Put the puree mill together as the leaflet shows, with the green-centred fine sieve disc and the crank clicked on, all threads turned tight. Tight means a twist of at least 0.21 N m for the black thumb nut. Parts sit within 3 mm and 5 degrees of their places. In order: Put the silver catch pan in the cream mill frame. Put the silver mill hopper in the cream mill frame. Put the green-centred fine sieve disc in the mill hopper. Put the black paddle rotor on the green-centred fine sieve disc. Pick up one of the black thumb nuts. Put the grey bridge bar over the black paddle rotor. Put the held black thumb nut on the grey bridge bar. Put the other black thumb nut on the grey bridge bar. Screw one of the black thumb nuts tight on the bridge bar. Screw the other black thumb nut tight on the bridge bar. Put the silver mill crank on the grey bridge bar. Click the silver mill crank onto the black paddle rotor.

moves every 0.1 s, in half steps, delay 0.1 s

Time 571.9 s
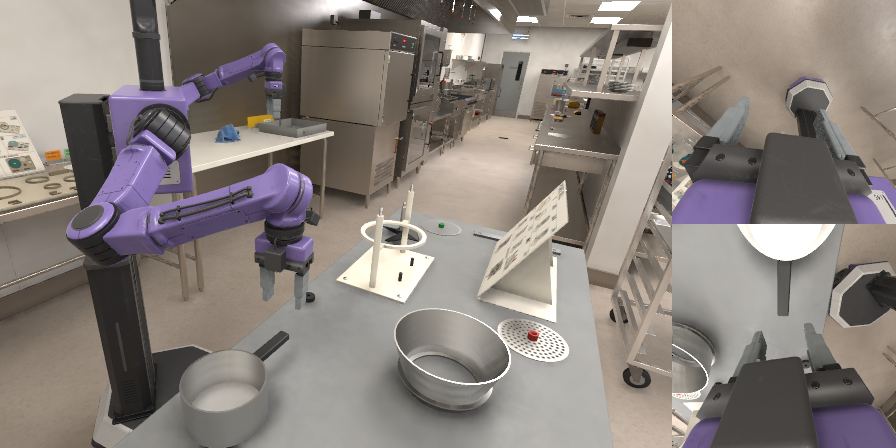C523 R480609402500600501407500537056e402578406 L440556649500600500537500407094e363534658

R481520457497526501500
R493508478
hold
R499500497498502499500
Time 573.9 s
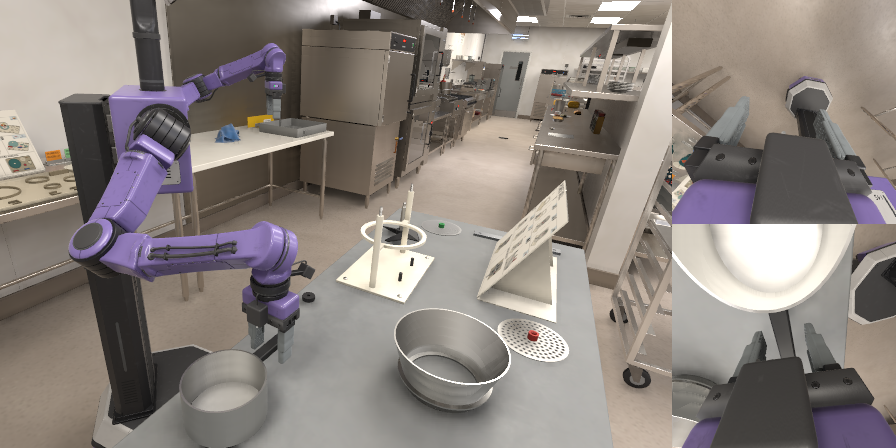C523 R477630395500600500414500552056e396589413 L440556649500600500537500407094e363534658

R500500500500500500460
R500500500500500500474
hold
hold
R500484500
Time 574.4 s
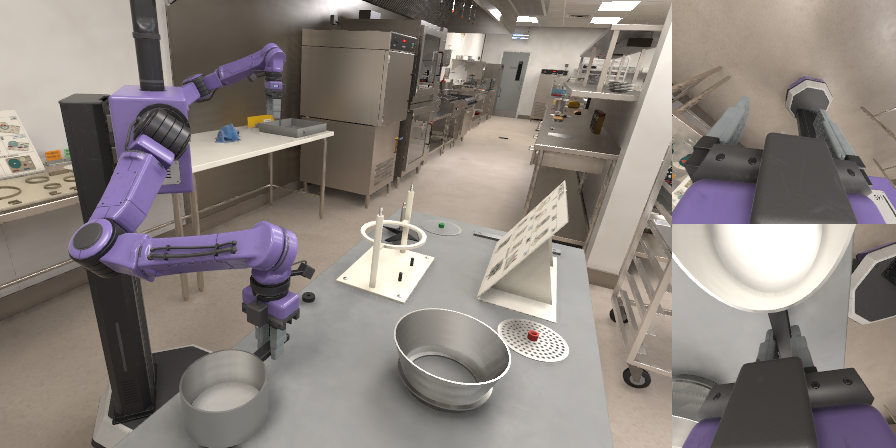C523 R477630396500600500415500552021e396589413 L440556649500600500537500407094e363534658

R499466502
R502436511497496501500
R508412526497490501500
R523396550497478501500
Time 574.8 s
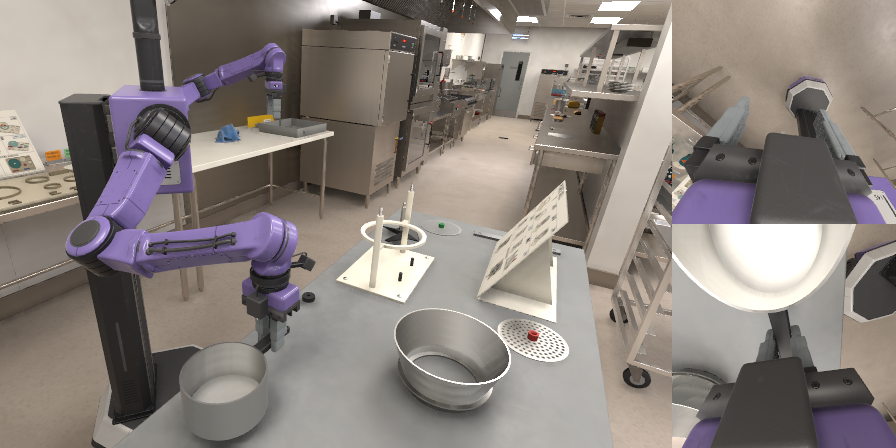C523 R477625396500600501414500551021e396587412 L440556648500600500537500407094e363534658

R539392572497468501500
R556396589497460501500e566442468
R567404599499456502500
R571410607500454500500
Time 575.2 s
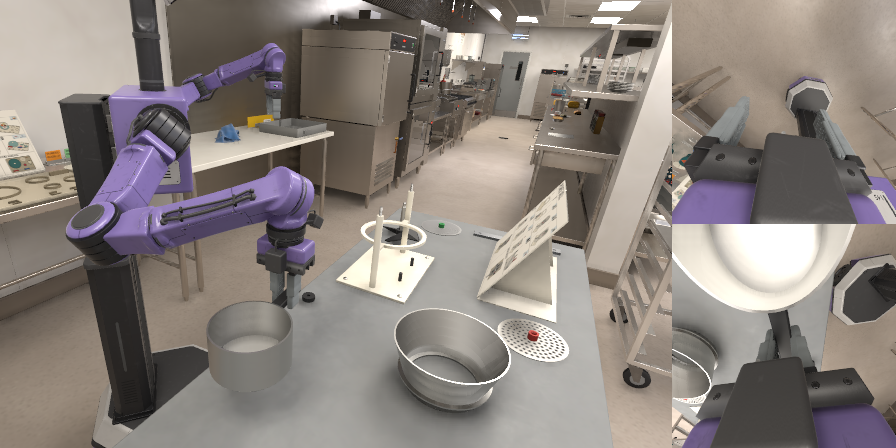C523 R484608408500600500406500535021e402578406 L440556649500600500537500407094e363534658

R571412613498456499500
R565416620498458499500
R561418625498460499500
R553422628498460499500
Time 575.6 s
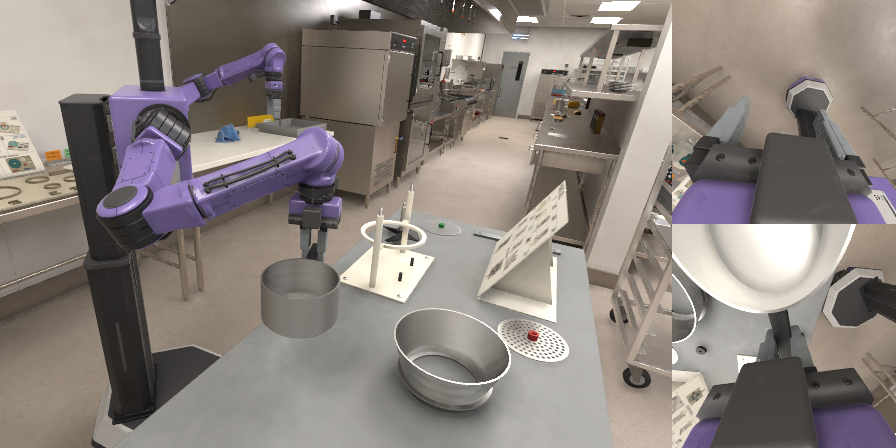C523 R495594427500600501401499511021e417568404 L440556649500600500537500407094e363534658

R547424633498462499500
R540426636498464499500
R533428638498466499500
R524428639499466497500e572368544
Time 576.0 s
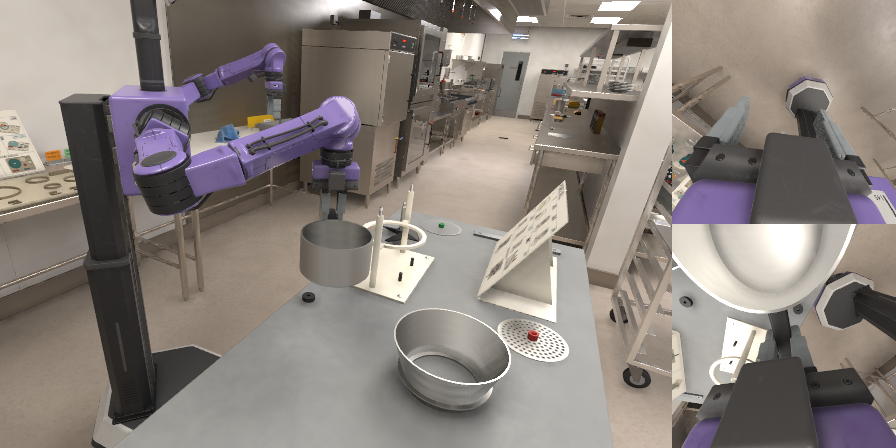C523 R503582449499600501401499489021e433552405 L440556649500600500537500407094e363534658

R516430643499466497500e568380555
R507432646499466497500e565394565
R499438650499466497500e561402574
R490446651501464498500e556414578
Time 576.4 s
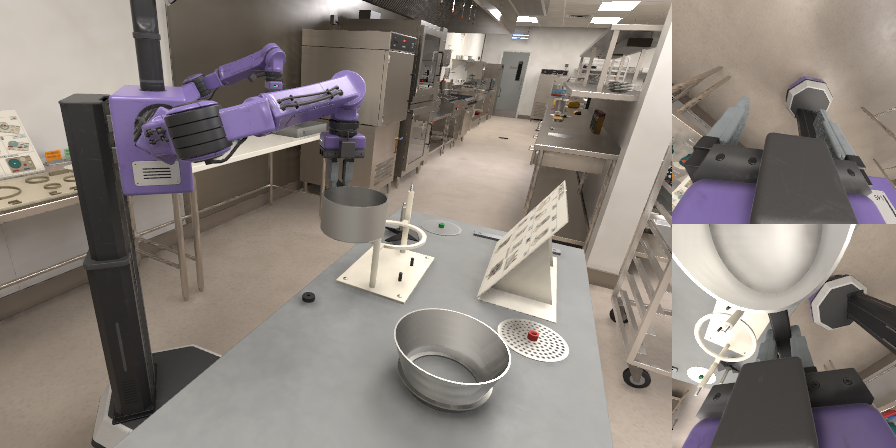C523 R506571472499600500405499470021e444532413 L440556649500600500537500407094e363534658

R482458650501464498500e552424583
R471472651501462498500
R463486650499462497500
R454504647499460497500
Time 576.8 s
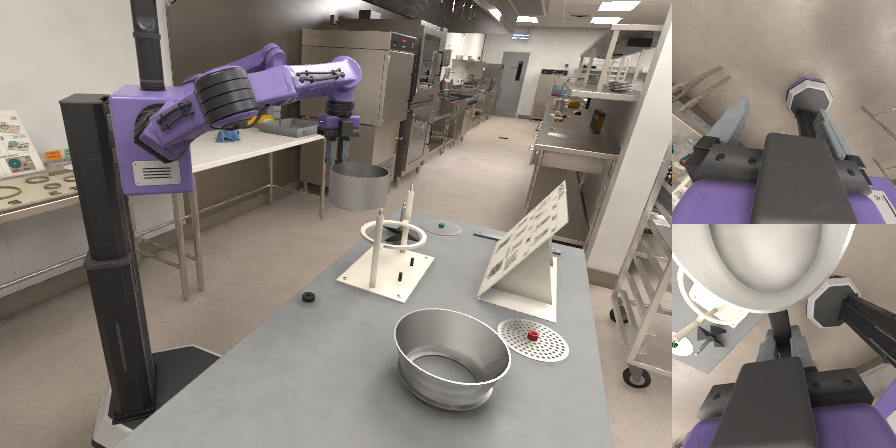C523 R503565496499600500413499450021e453519426 L440556649500600500537500407094e363534658

R447522641499460497500
R445548629500460500500
R443572616500462500500
R441592603501462498500
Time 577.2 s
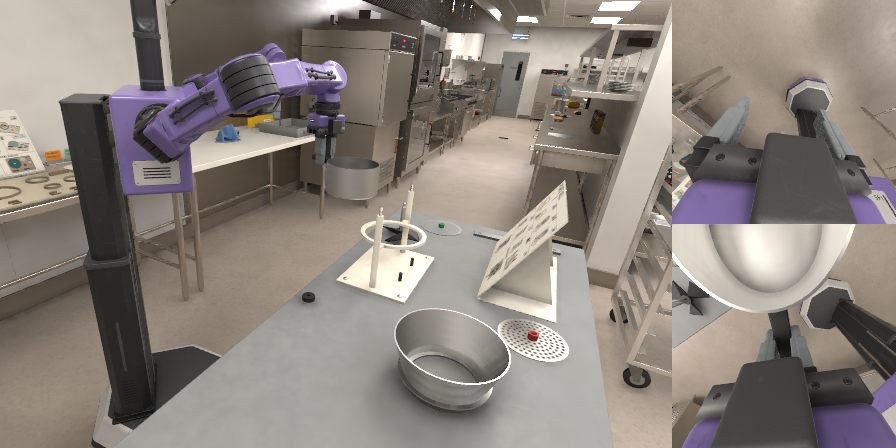C523 R494570519499600499427499432021e461514440 L440556649500600500537500407094e363534658

R443606592501464498500
R445618580501466498500
R451626568501470498500
R462636550501476498500
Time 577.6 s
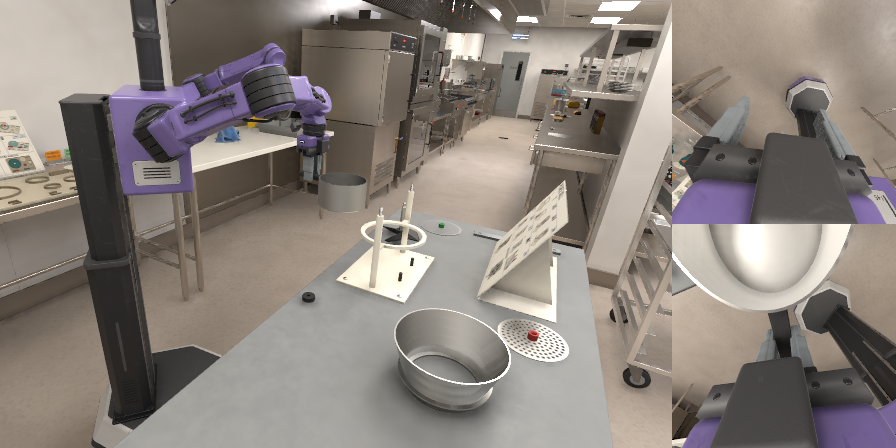C523 R485588534499600499443499418021e467517452 L440556649500600500537500407094e363534658

R471642535501484498500
R482640521501490498500
R487630513501492498500
R494604506
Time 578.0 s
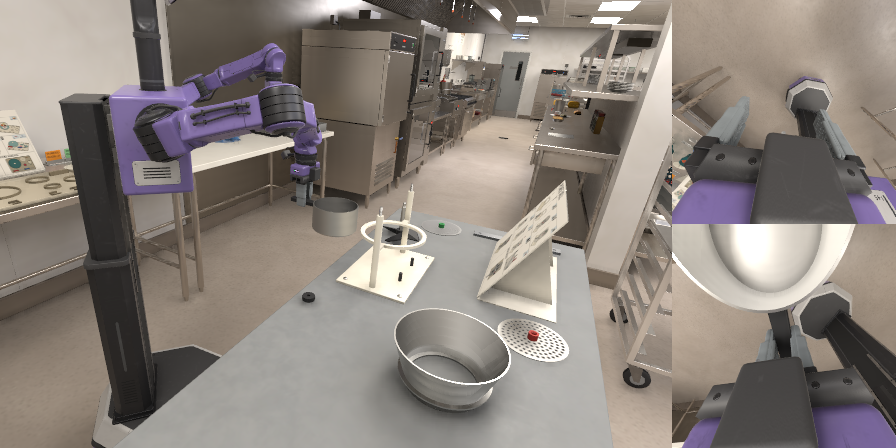C523 R480611540499600500451499413021e473526461 L440556649500600500537500407094e363534658

R496574505
R499540502
R500518500499500496500
hold
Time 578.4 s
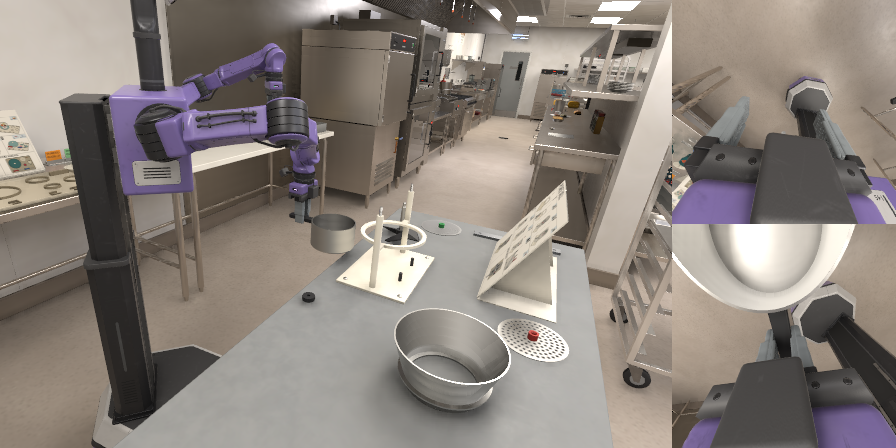C523 R479623541499600500453499412021e475533464 L440556649500600500537500407094e363534658

hold
hold
R510500495
R520504490499500497500
R541508478499500496500
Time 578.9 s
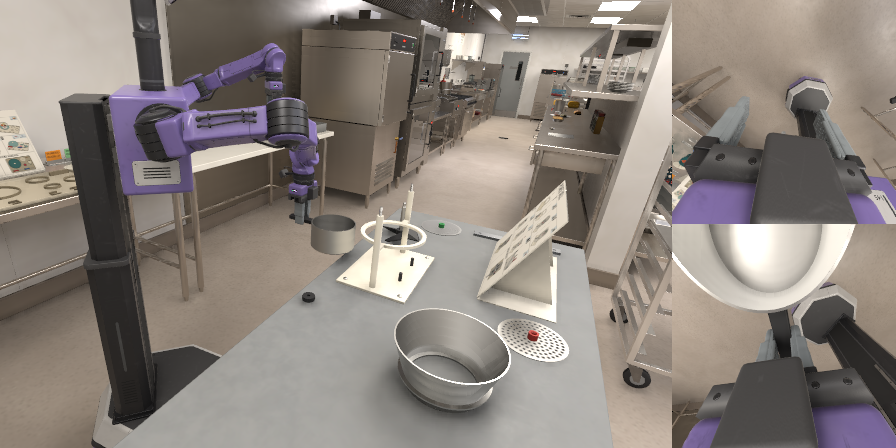C523 R480624541499600500453500412021e475534464 L440556649500600500537500407094e363534658

R560510468
R581508456
R593504450497500497500
R601500446
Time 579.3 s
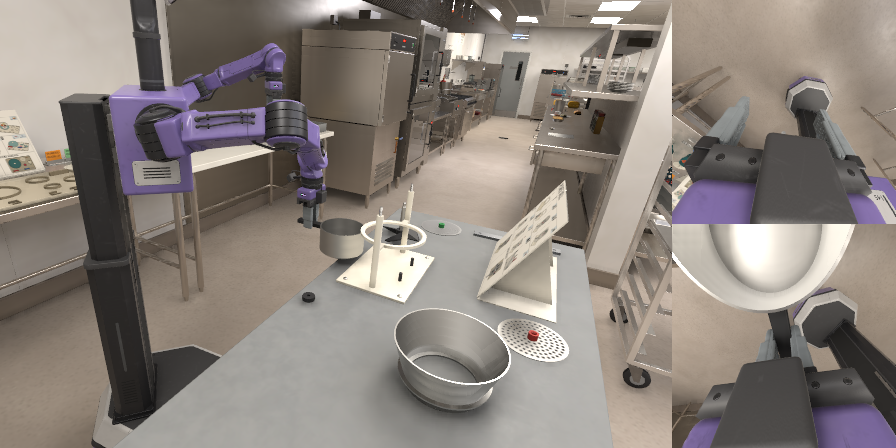C523 R488625536500600500453501412021e475535461 L440556649500600500537500407094e363534658

R604500443
R604498443
R602498444
R586498453
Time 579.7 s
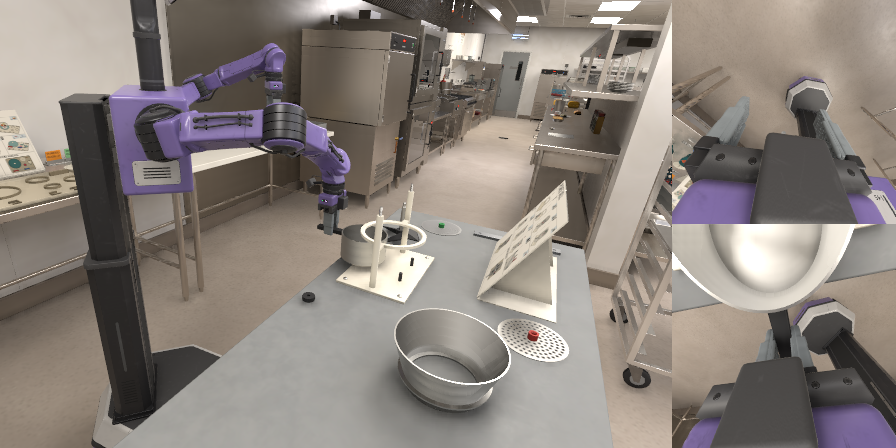C523 R505626527500600500454500411021e474536457 L440556649500600500537500407094e363534658

R565498465
R536498481
hold
hold
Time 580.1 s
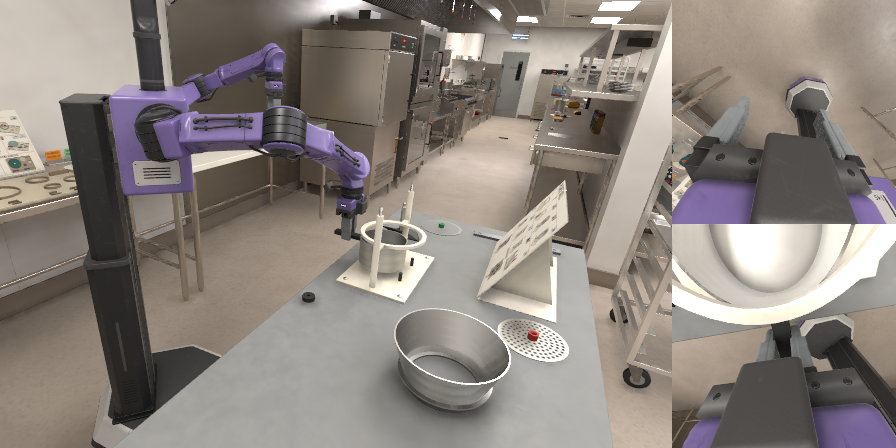C523 R517626521500600500453500412021e474537457 L440556649500600500537500407094e363534658

R501496498
hold
hold
hold
R506498496501500498500
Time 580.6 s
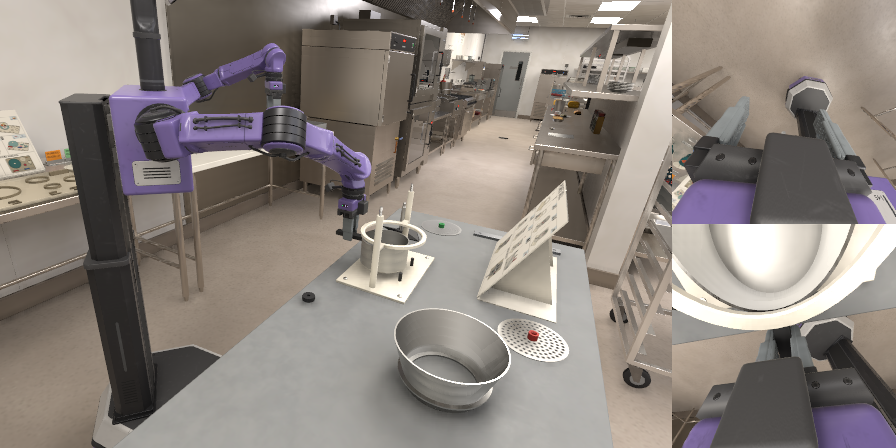C523 R518626520501600499453500412021e474537457 L440556649500600500537500407094e363534658

R513498492
R524500485500500500500
R529502483500500500500
R524506485500500500500
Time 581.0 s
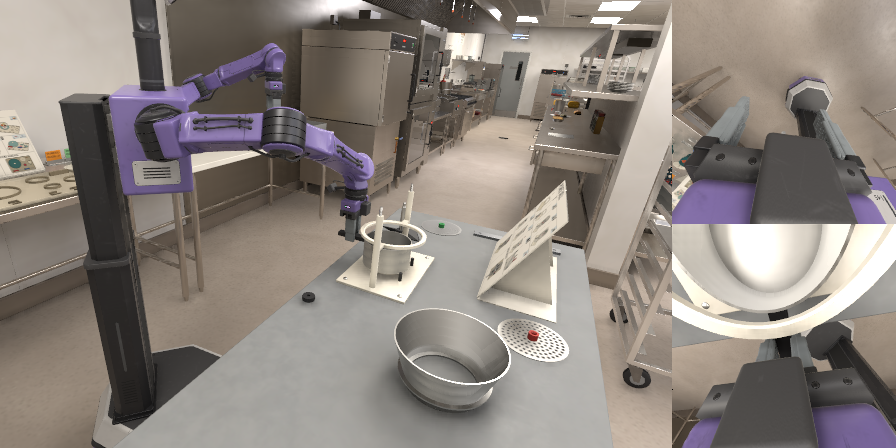C523 R520626519500600500453500412021e474538457 L440556649500600500537500407094e363534658

R516508491
R508510494
R503508497
R503506499
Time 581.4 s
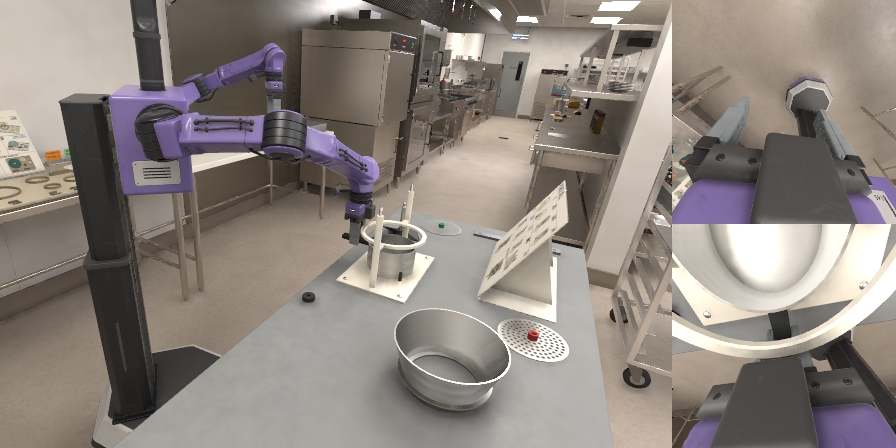C523 R522628517499600501453500412021e475539457 L440556649500600500537500407094e363534658

R503502499
hold
hold
R500498500499500497500
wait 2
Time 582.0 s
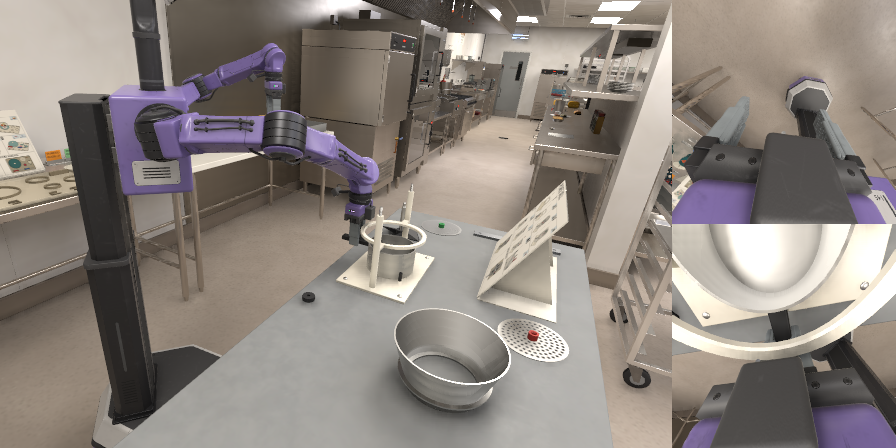C523 R522628518500600500453500412021e475540457 L440556649500600500537500407094e363534658

hold
hold
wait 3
R500500500500500500529
hold
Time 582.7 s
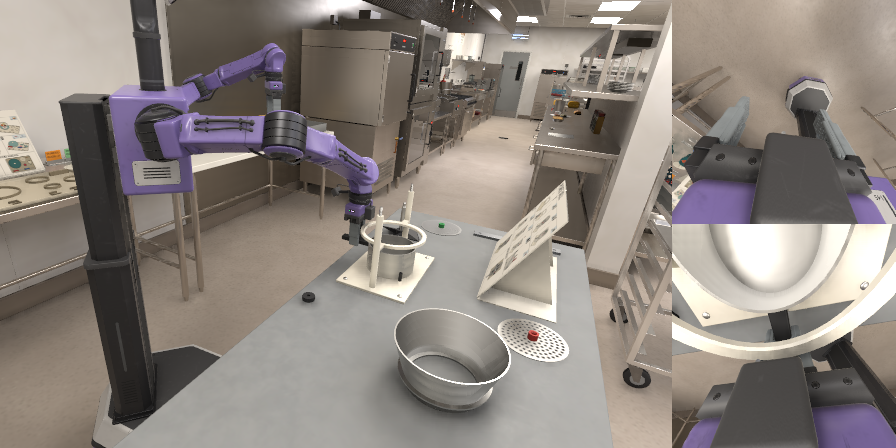C523 R522629518500600500453500412021e475539457 L440556649500600500537500407094e363534658

R498500499
hold
R498496499
R495486502502500501500
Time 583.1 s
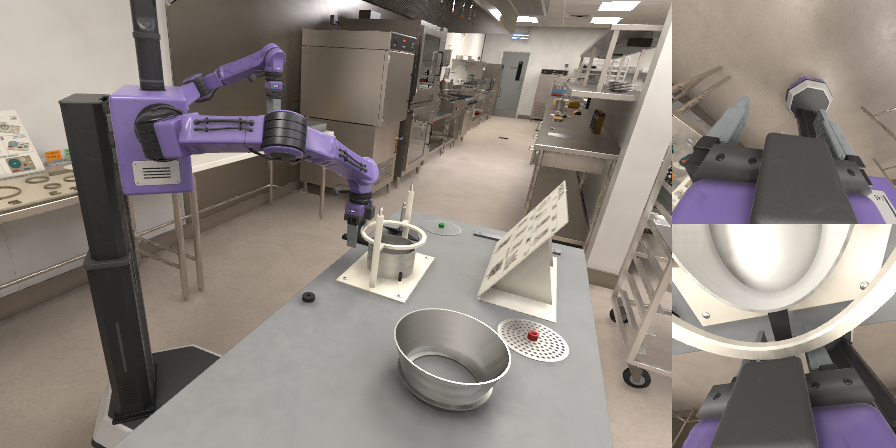C523 R522628518500600500453500412050e475539457 L440556649500600500537500407094e363534658

R490470503502500501486
R482438502502502501500
R477410494502504501500
R471394473503508499500
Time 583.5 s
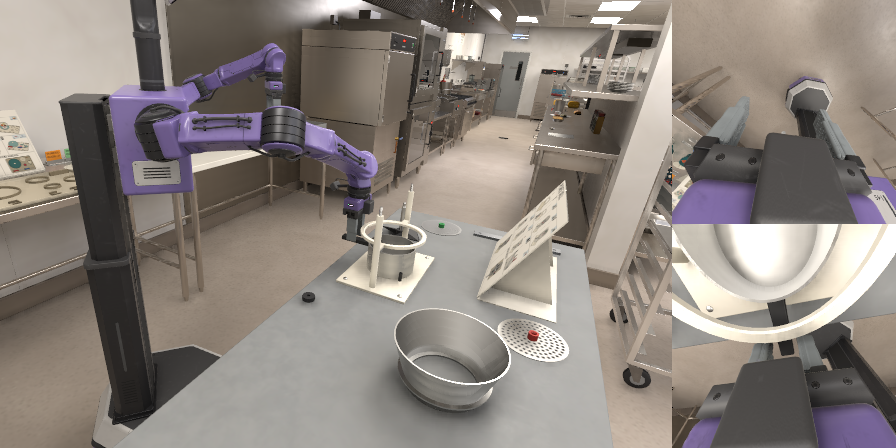C523 R521622518500600501453501412036e474537456 L440556649500600500537500407094e363534658

R468394447503514499500
R467410411505522498500
R469428381508530496500
R474448360508534494500
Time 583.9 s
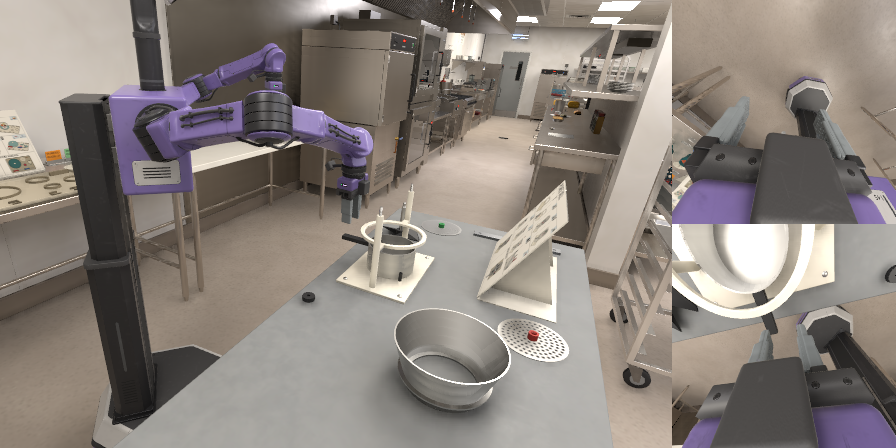C523 R516606508502600503446504416036e468529444 L440557649500600500537500407094e363534658

R476464348508536494500
R482478344508538494500
R487488341508540494500
R494500339507540492500
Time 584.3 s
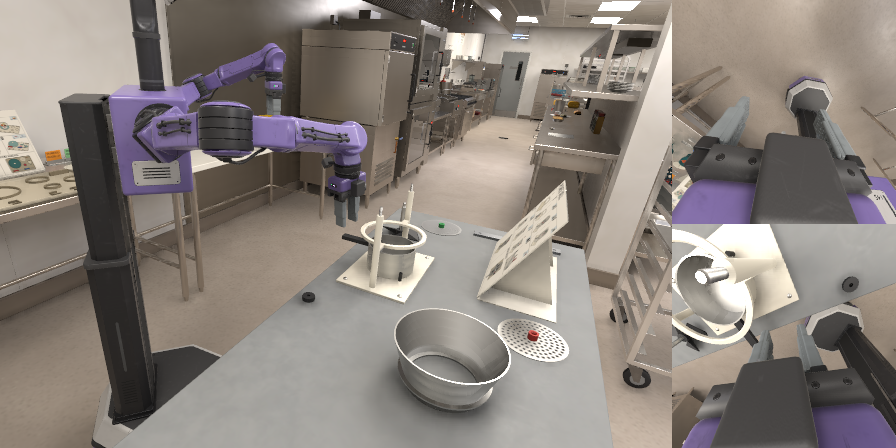C523 R513599484507599508430511429036e454532421 L440556649500600500537500407094e363534658

R500508339505540491500
R507518338505540491500
R514522338505540491500
R522526336503540491500
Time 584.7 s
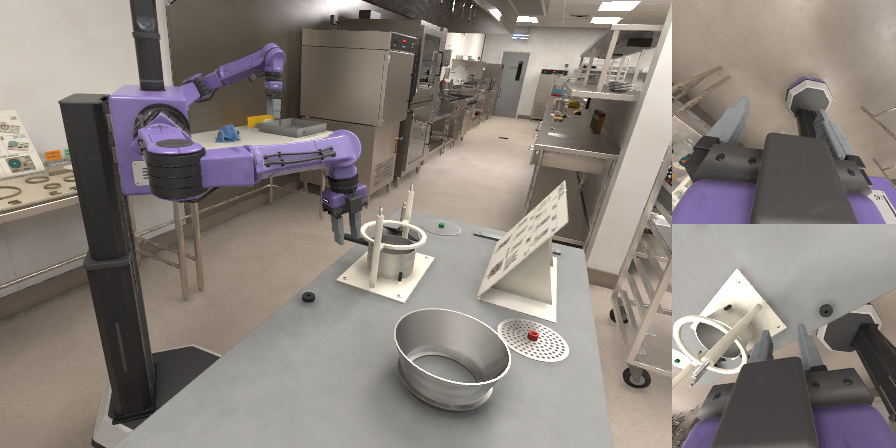C523 R513600458515598510417518447036e437547407 L440556649500600500537500407094e363534658

R529526336503540491500
R535526337501540490500
R541526337501540490500
R550526337501540490500
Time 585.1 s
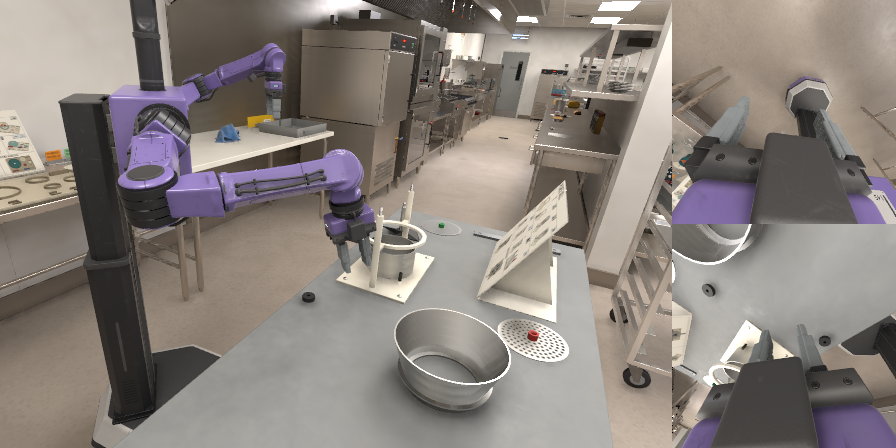C523 R518604431522597509409524467036e426558404 L440556649500600500537500407094e363534658

R555524341501540490500
R555522352499536489500
R551518370499532489500
R541514398497524490500
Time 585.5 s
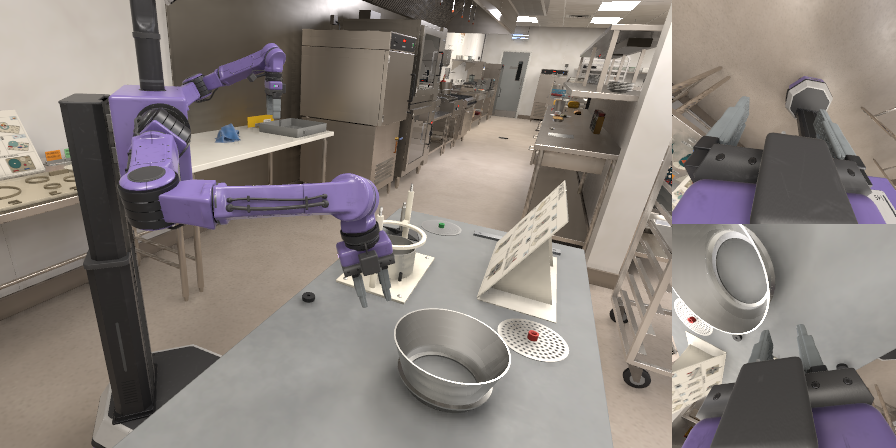C523 R527608407529596505405529488036e426559404 L440556649500600500537500407094e363534658

R531508428498518493500
R516504459
R509500480
hold
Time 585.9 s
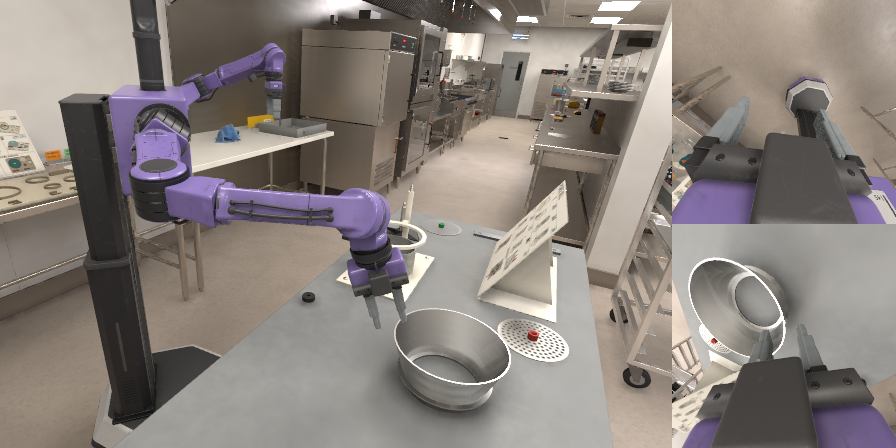C523 R531610395532595502405532497036e430556405 L440556649500600500537500407094e363534658

hold
hold
R500502500
R504516499
R510534501
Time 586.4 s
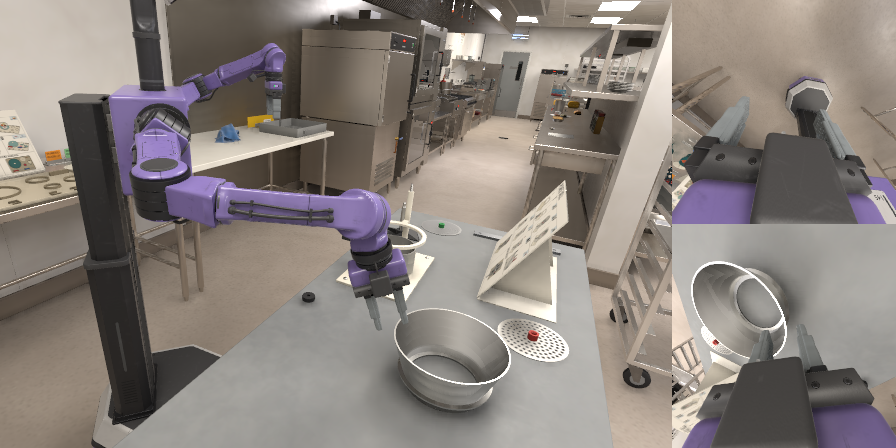C523 R532610395533594501406533497036e430555405 L440556649500600500537500407094e363534658

R518554502
R525570502500502500500
R528578499
R527578496
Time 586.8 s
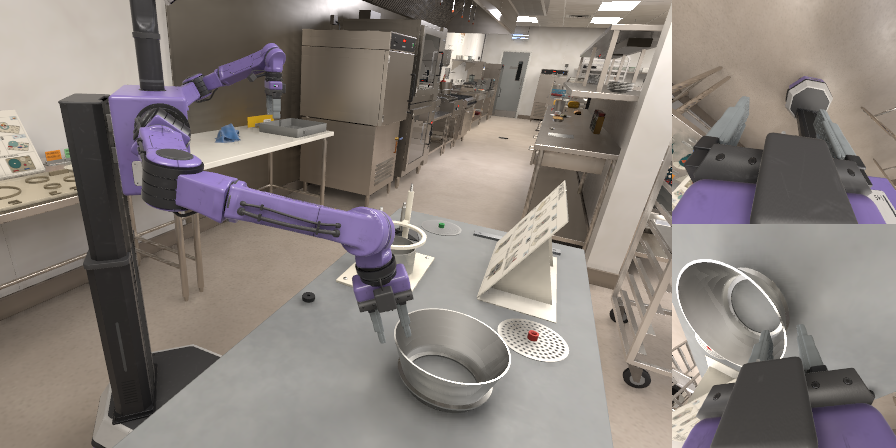C523 R535619396532595501405532497036e434551406 L440556649500600500537500407094e363534658

R525572496
R524566498
R519554500
R515540501
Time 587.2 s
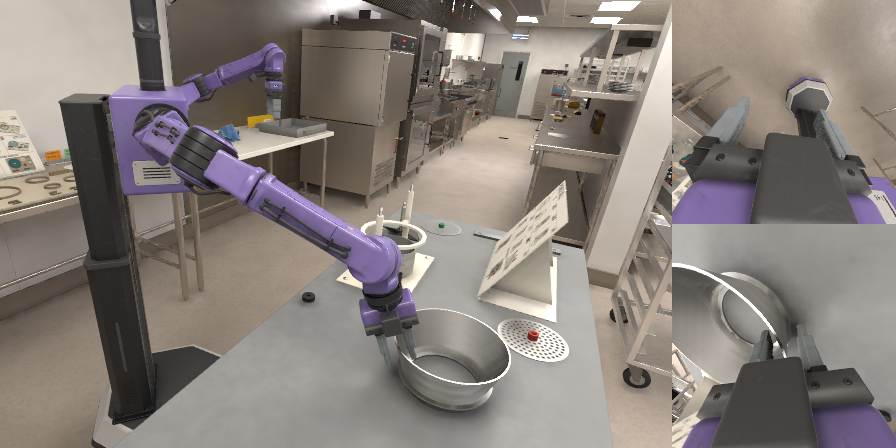C523 R539630395532595501405532497036e446543413 L440556649500600500537500407094e363534658

hold
hold
hold
R500500500498500499464
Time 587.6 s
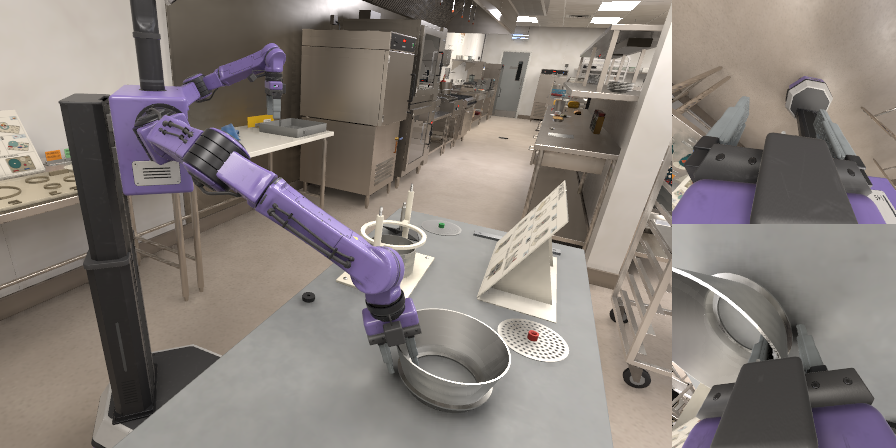C523 R540634395533595501405533497036e450545416 L440556649500600500537500407094e363534658

hold
hold
R500500500500500500500
hold
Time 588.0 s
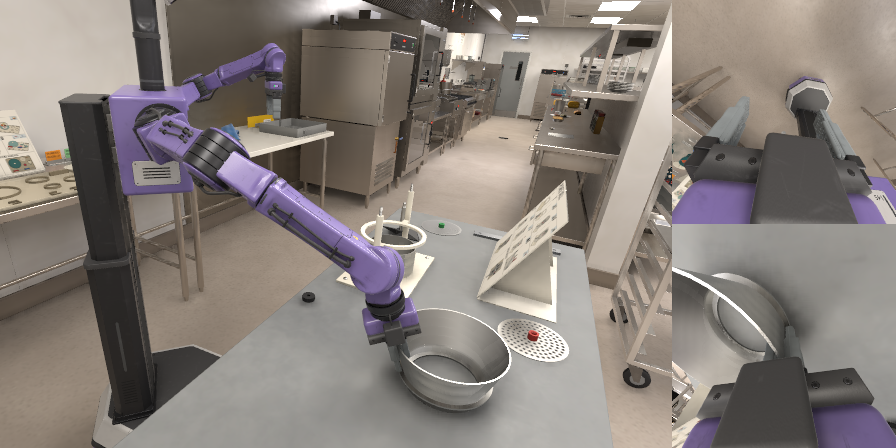C523 R540634395532595501405532497007e450545416 L440556649500600500537500407094e363534658

hold
hold
R500486500
R499470502
R501440511
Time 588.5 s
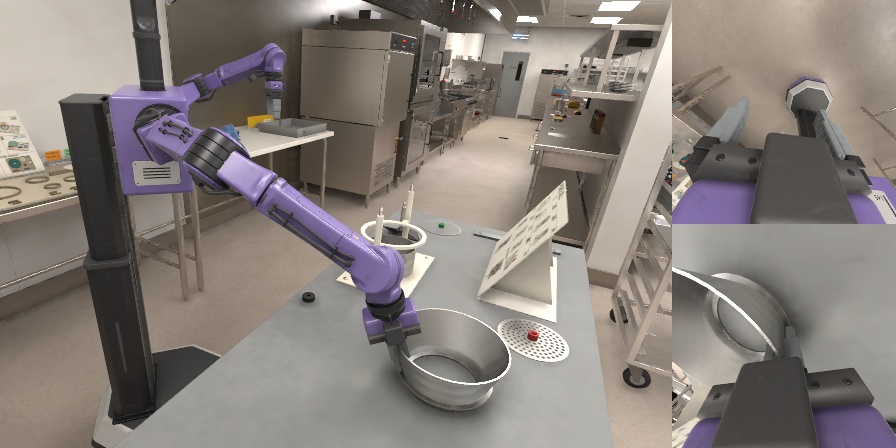C523 R540634395532595501405532497007e450544416 L440556649500600500537500407094e363534658

R498414525
R494392549e437500457
R490384573e435528456
R491384594
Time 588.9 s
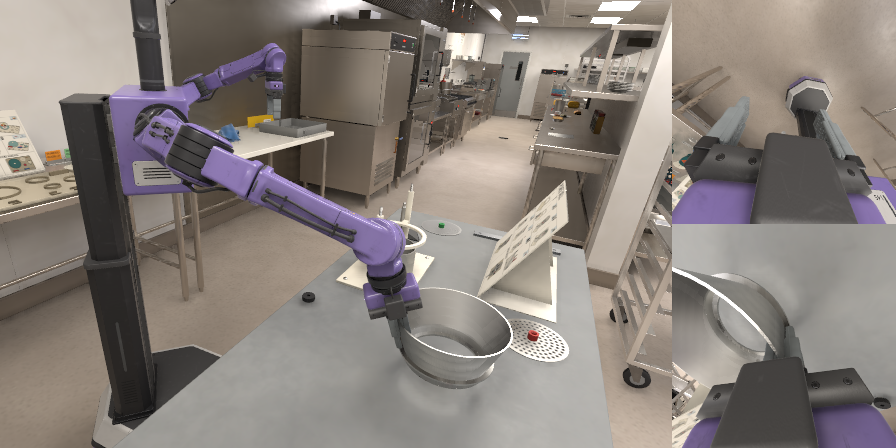C523 R539621399531595500405531497007e444542412 L440556649500600500537500407094e363534658

R493388607
R491390611
R490388615
R488388614
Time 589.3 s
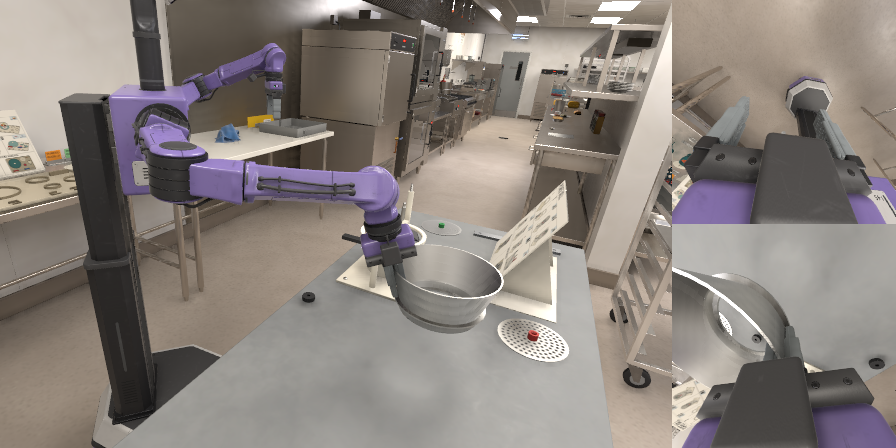C523 R537603416531595500405531498007e437548407 L440556649500600500537500407094e363534658

R486388616
R486390616501498496500e518458508
R485392617e519454513
R484398619
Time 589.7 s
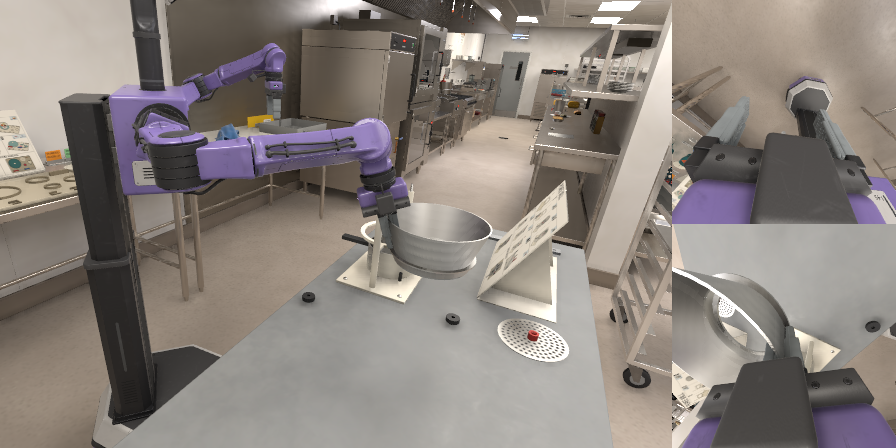C523 R535586435532595500405532498007e438544408 L440556649500600500537500407094e363534658

R486404622
R484420628
R484438634
R481462641
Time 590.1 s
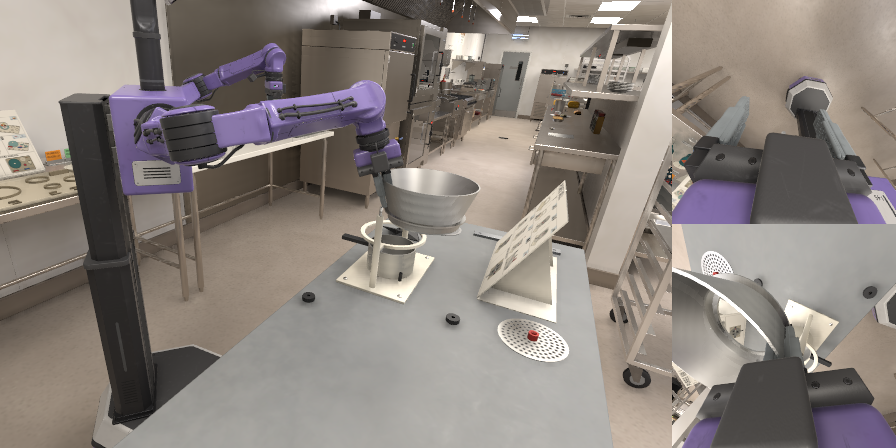C523 R533572455532595500405532497007e443533412 L440556649500600500537500407094e363534658

R481480648
R480490650
R480496652
R480510643e542454569
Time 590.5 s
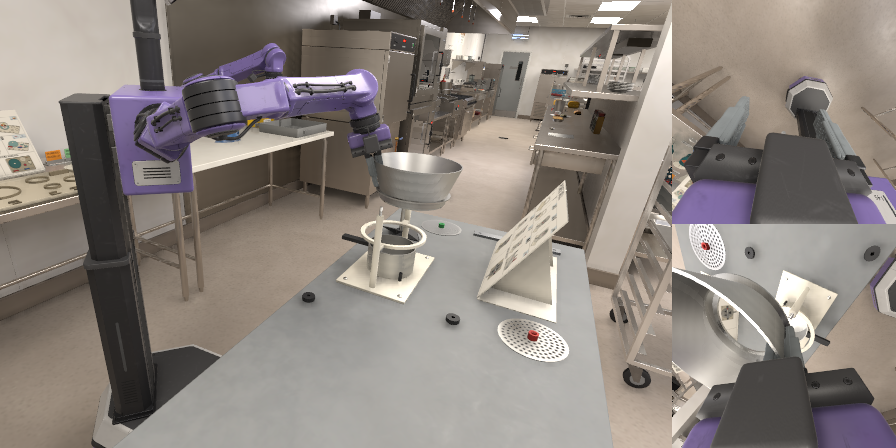C523 R530568478532595500405532497007e449522421 L440556649500600500537500407094e363534658

R482526631
R485556605
R489584576
R493606546
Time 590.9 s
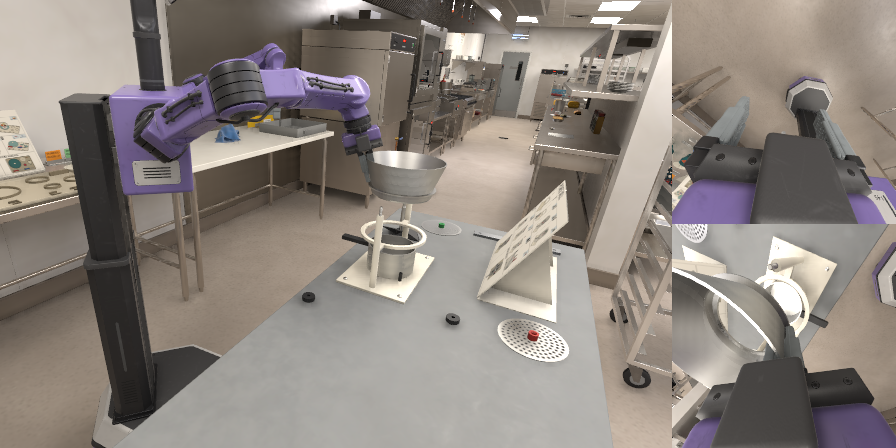C523 R527574499532595500405532497007e457516432 L440556649500600500537500407094e363534658

R499610523
R499594508
R499568502
R497536501
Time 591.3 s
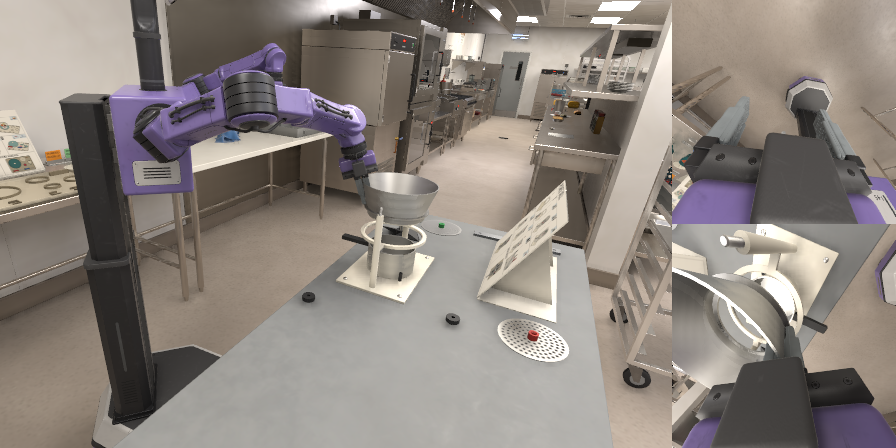C523 R527592503532595500405532497007e461520436 L440556649500600500537500407094e363534658

R498514499
hold
hold
hold
R500510500501500496500
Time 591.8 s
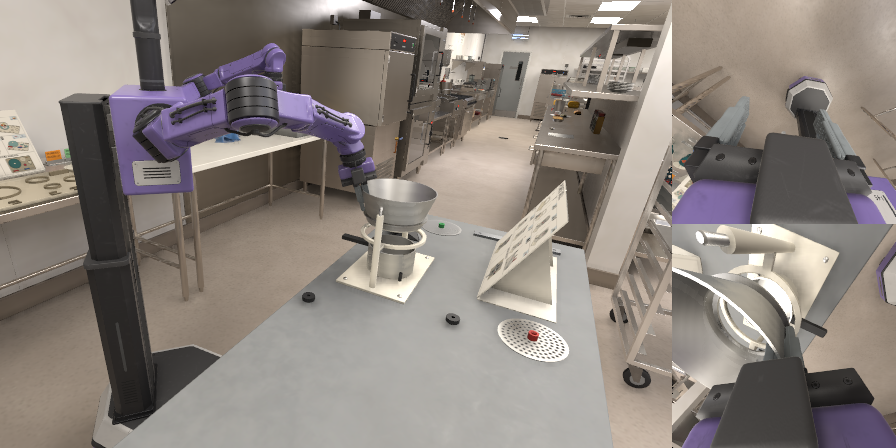C523 R527595503532595501405532497007e462522436 L440556649500600500537500407094e363534658

R500524500
R501540498502500494500
R501546498
R499544497
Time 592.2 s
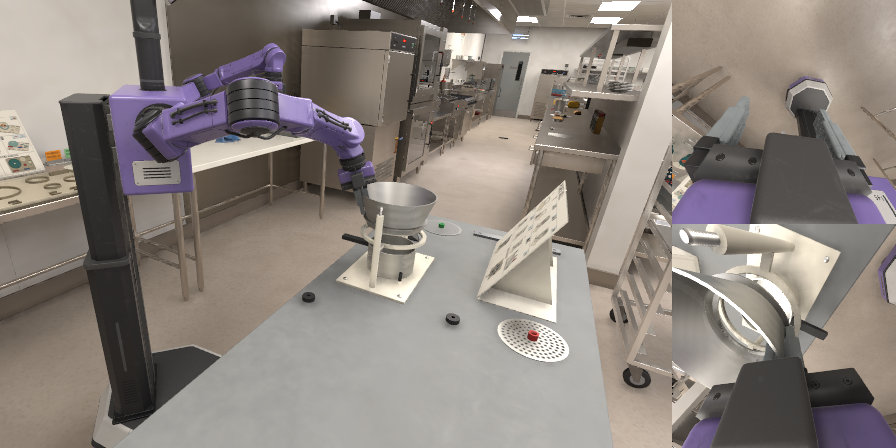C523 R527599503533595501406533497007e463524436 L440556649500600500537500407094e363534658

R498536499
R497528501
R497526501
R500520500
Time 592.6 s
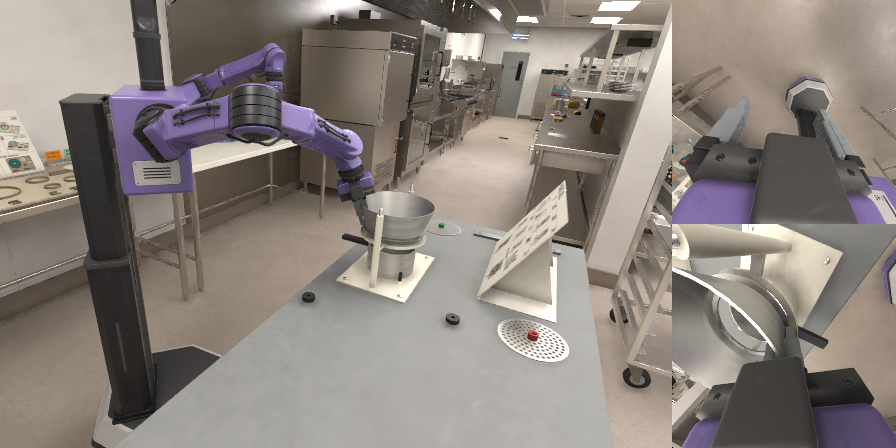C523 R527606503533594502406533497007e464526436 L440556649500600500537500407094e363534658

R500516500
hold
hold
R500502500501500498500
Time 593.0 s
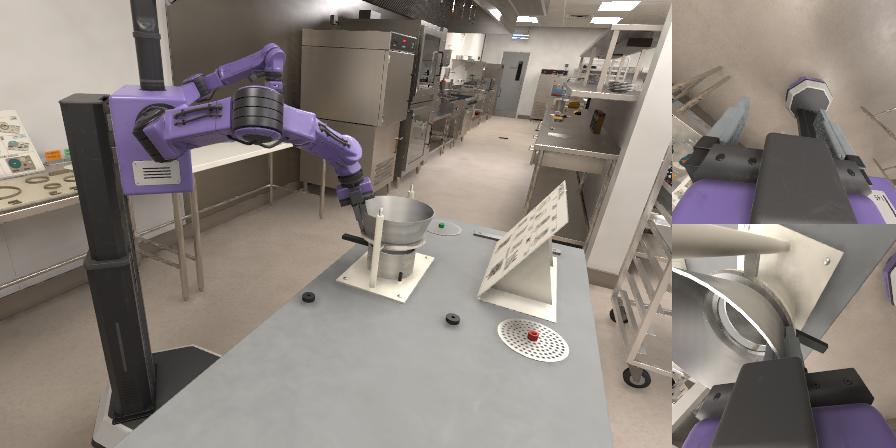C523 R527609503534594501406534497007e465527437 L440556649500600500537500407094e363534658

hold
hold
R500498500
hold
hold
hold
R498496499
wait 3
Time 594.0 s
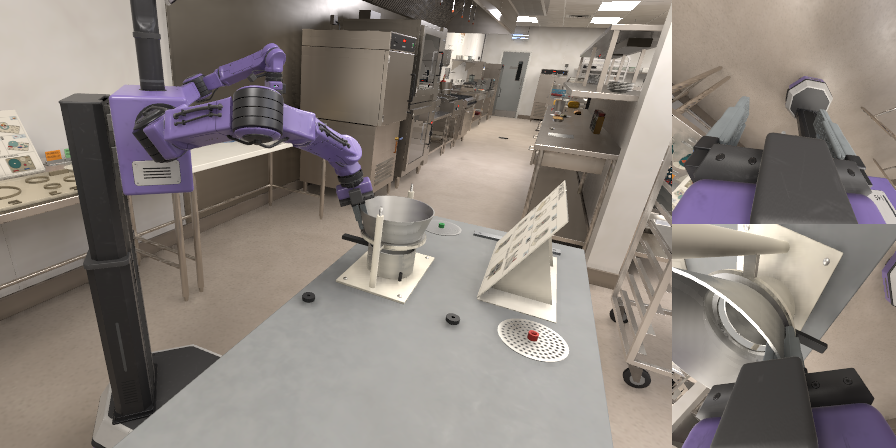C523 R527609503533594501406533497007e464527437 L440556649500600500537500407094e363534658

R500498500499500497521
R500500500500500500500
hold
hold
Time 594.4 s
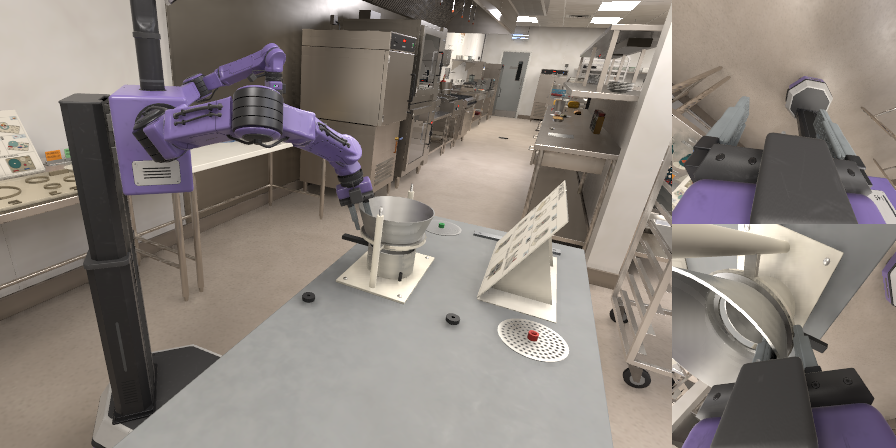C523 R527608503533594501406533497028e464527437 L440556649500600500537500407094e363534658

hold
R498492499
R492478499
R482448498
